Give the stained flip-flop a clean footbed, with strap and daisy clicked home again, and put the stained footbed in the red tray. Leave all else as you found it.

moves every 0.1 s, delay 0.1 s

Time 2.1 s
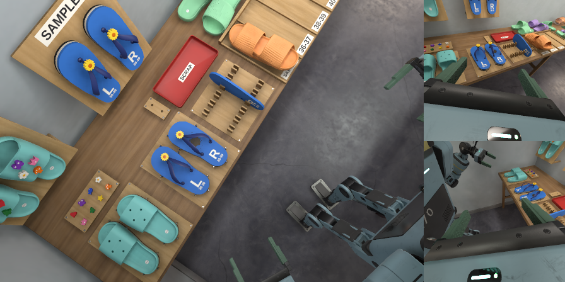C581 R623675302434538435427486567110e712712340 L527703209457539582590511542110e595735130

hold
hold
hold
hold
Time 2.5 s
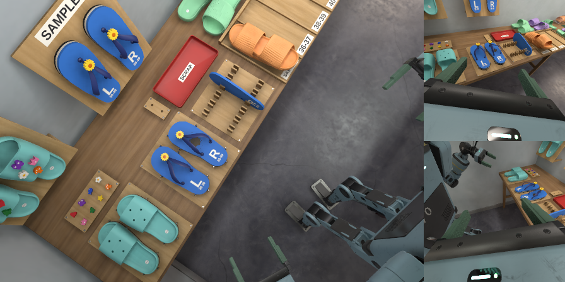C581 R623676302434538435427488567110e713711339 L527704209458540581590510542110e596735130

R500499500 B501501501
B506505504
B515511509
B524518514
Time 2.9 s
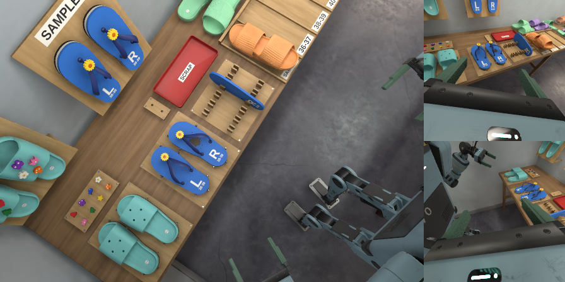C581 R621676302435538434426488566110e712711340 L526703208457539581590511543110e595735130

B532524519
B538529523
B542533526
B545535527
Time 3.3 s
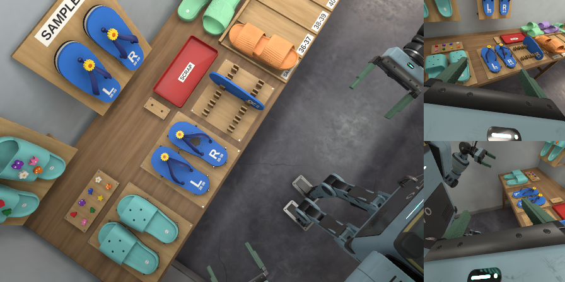C581 R598676303439538431422488562110e689711345 L509703203452540578587511548110e584735130

B546536528
B546536528
B544535527
B541532525
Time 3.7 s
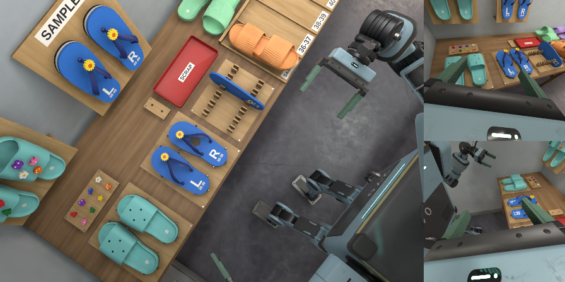C581 R566676301445538426417488555110e654711351 L485704195446540574583510555110e567735128

B535527522
B529522518
L503498500 B521516513
B512509508
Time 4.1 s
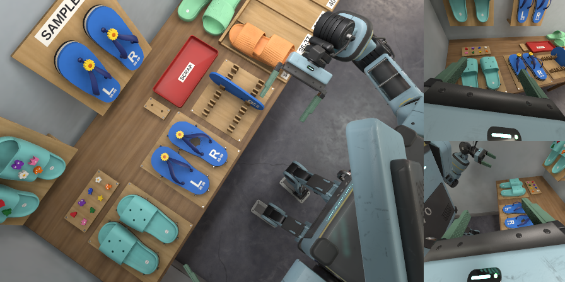C581 R543676299450538422414488550110e626711354 L469704187441540571579510560110e554735126

hold
hold
hold
hold
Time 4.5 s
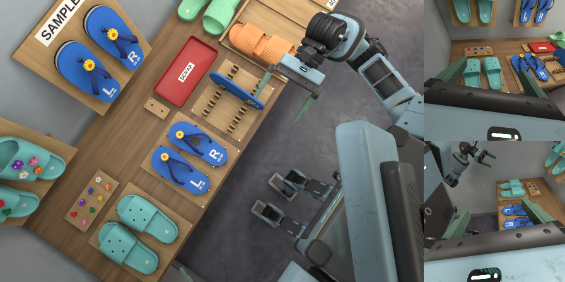C581 R541676298450538422414488549110e620711354 L468703186441540570579511561110e552735125

hold
hold
hold
R491514503501500499460 L500507514500503495500
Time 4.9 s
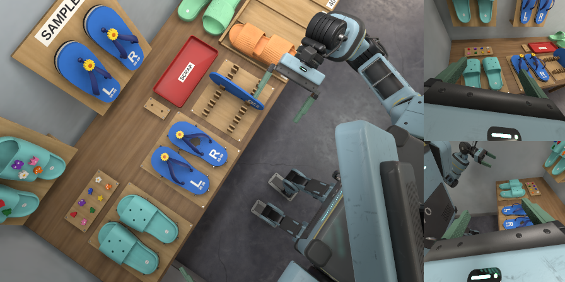C581 R541676298450538422414488549110e621711354 L467703186441540570579511561110e552735125

R479529506503501497460 L499515529499505490500
R470540508504501495460 L499521541498505487500
R468544509504502495460 L500522547497504487500
R468547510504502495460 L503523549495503487500
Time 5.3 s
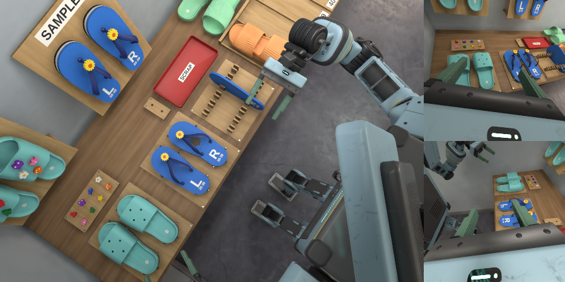C581 R531689301451543424414490550066e618713353 L467710199452549573583500556110e544732124

R467546510504502495460 L505522549494500488500
R467545510505502495460 L506521548493498490500
R468545510505502495471 L507521546492496492500e454491518
R469543509504502495500 L509520544492494494500e458502532
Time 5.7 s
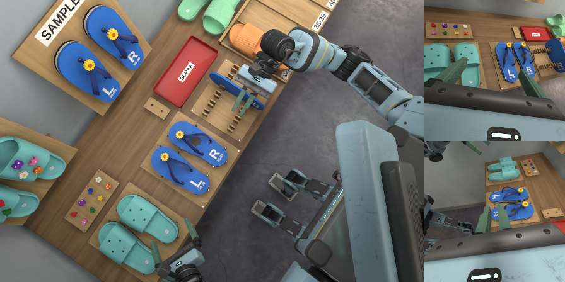C581 R517709305453551428414493551008e612717349 L470720220461563567582491557110e526726125

R470542509504502496500 L510518543492493495486e462509542
R469542510504502496500 L512517544491492497500e466513552
R468545510504502495500 L514519545491491498500e473517561
R468546510505502495500 L515519545492490499500
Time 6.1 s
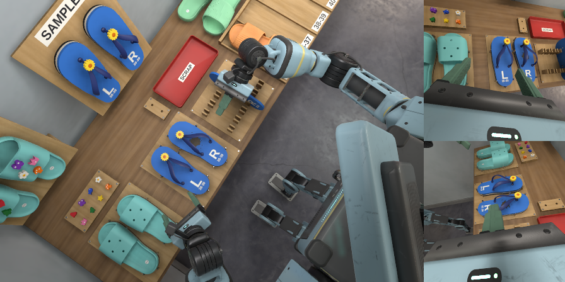C581 R504727309455558432415497553000e603719344 L474728238457573553574495567096e510729142

R468546510505502495500 L517519545493490500500e485512562
R472538508504502496500 L517516542494491502500e484501551
R478528506503501497500 L516515537496492503500e486496541
R484521505503501498500 L515514534498493503500e480486534
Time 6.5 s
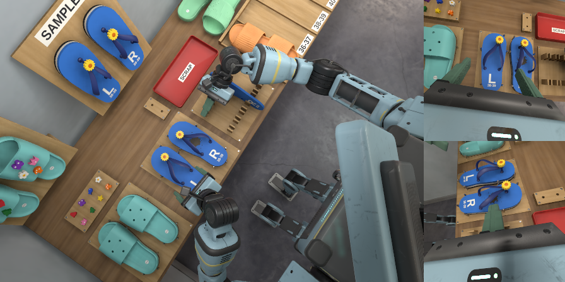C581 R491745313458565436416499554000e591717337 L481735257450577539564503577096e502734168

R491512503 L516514534500495503500e471473530
R497504501 L515514535501495503500e468464531
L516515535503496504500e473462535
L517516537505498505500e477460540
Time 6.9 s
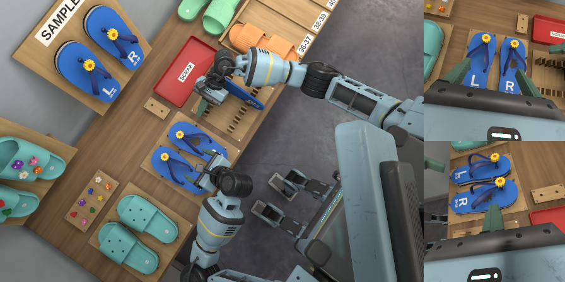C581 R488750314459567438416499555000e586716334 L487741272442574534556505583096e492724182

L518518537506499505500e483459543
L516516534508500505500e488460543
L513512528508501504500e493464536
L507509514e497480520
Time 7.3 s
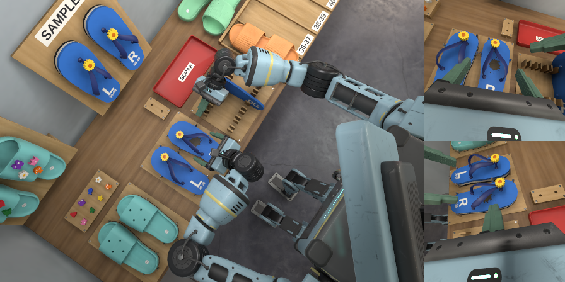C581 R488749314459567438416499555000e586716334 L494748287436565540554502584096e484707201

hold
R500500500 L501501499
hold
hold
